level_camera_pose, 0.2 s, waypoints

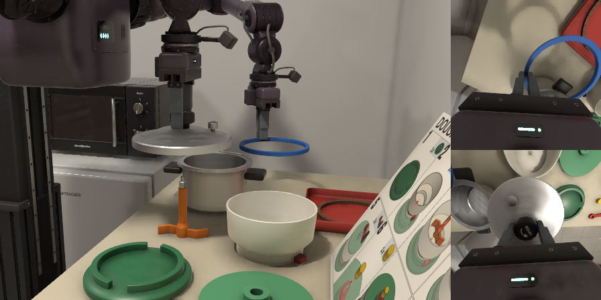R -78 132 793, 0 100 0, -19 0 -98, 47. L 97 215 1087, 1 100 0, 27 0 -96, 8. Base. Camera 357, 0 23 97, 100 -2 0
R480533448500600500481500402047 L524554522501600500527500404008 B500500500

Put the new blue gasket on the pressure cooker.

R480533448500600500481500402037 L512554517501600499501499400000
